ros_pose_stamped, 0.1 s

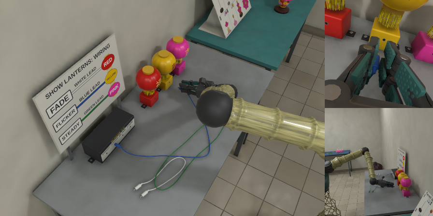R 301 -956 66, 47 -82 -32, -87 -49 -1, 12. Base. Camera 924 -45 1142, -32 -58 -75, -88 47 1
pose: {position: {x: 0.3014, y: -0.9556, z: 0.0655}, orientation: {x: 0.700, y: -0.410, z: 0.506, w: 0.292}}
gripper: {position: 0.0116}
base: {forward: 0.0000, left: 0.0000, turn_left: 0.000}

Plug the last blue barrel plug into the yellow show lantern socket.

pose: {position: {x: 0.3047, y: -0.9715, z: 0.0637}, orientation: {x: 0.699, y: -0.410, z: 0.505, w: 0.297}}
gripper: {position: 0.0063}
